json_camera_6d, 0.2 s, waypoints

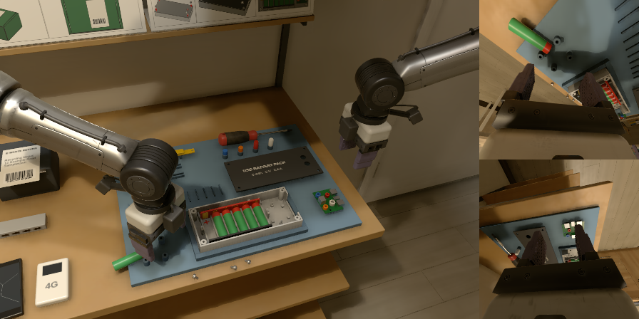R 246 -14 843, -4 72 70, 32 67 -67, 51. L -146 139 732, -4 72 70, 53 -57 62, 78. Base. Camera 688, 4 -72 -69
{"right": {"position": [0.246, -0.014, 0.843], "rotation": [0.947, -0.192, 0.258, 0.319, 0.671, -0.670], "gripper": 0.051}, "left": {"position": [-0.146, 0.139, 0.732], "rotation": [-0.846, -0.395, 0.359, 0.532, -0.573, 0.623], "gripper": 0.078}, "base": [0.000, 0.000, 0.000]}

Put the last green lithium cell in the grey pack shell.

{"right": {"position": [0.246, -0.013, 0.842], "rotation": [0.947, -0.193, 0.257, 0.319, 0.670, -0.670], "gripper": 0.051}, "left": {"position": [-0.177, 0.152, 0.719], "rotation": [-0.685, -0.526, 0.504, 0.727, -0.456, 0.514], "gripper": 0.078}, "base": [0.000, 0.000, 0.000]}
